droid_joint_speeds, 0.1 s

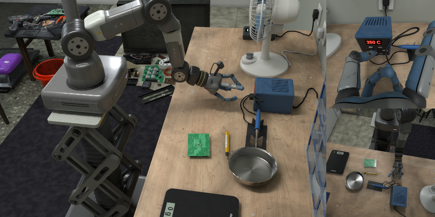R joints -24 68 104 20 -59 135, 539 163 76, 91 10 -40, -22 -69 -69, 36, tips 0 -25 123, 100 0 104, 0 25 123, 17 0 79. Torso joints 290. Camera 557 -977 902, -21 75 -62, 98 21 -7

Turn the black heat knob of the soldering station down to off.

[0.16, 0.46, -0.55, -0.60, -0.11, 0.23, 0.71, 0.000, 0.000, 0.000, 0.000, 0.000, 0.000, 0.000, 0.000, 0.000, 0.000, 0.000, 0.000, 0.000]
